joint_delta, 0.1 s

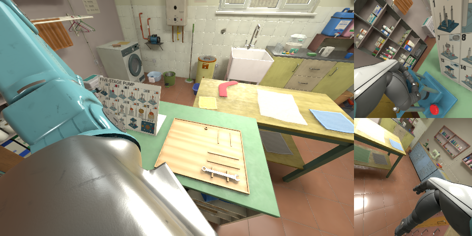R joints 94 102 -81 129 -110 70 -135, 371 -451 1142, 0 0 -100, 97 -24 0, 96, tips 15 -12 123, 21 106 124, 4 106 125. L joints 22 126 -99 97 72 -27 114, -31 754 1021, -12 -4 -99, 39 -92 -1, 2, tips 18 -35 106, 18 -58 109, 7 -44 63. Torso joints 397. Base. Head 53 45. Camera 90 64 1456, 43 57 -70, 80 -60 0

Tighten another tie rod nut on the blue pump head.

R500499501501500502502500 L516504479504438538500498t503473479i507528477m500500500 B500500500
